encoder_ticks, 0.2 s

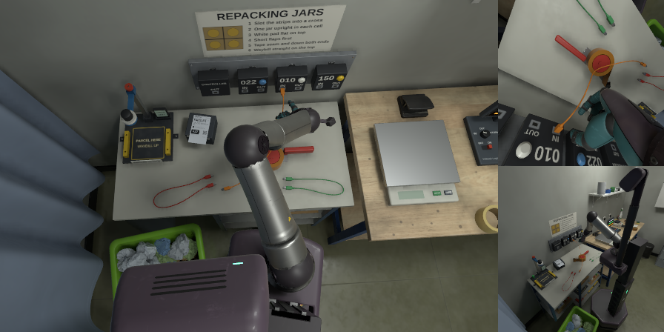R joints -35 51 -47 104 -87 -46 -76, 629 53 265, 88 27 -39, -43 13 -89, 19, tips 15 23 124, 15 71 126, 6 43 74, -9 40 66, -22 39 59. Torso joints 867. Base. Camera 19 106 1353, 31 5 -95, 15 -99 0
1653,2623,1515,3232,1063,1529,1186,19,15,23,124,15,71,126,6,43,74,-9,40,66,-22,39,59,867,0,0,2048

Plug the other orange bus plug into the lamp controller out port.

1549,2626,1472,3236,941,1576,1558,19,15,22,124,15,71,126,6,43,74,-10,41,66,-22,39,59,867,0,0,2048
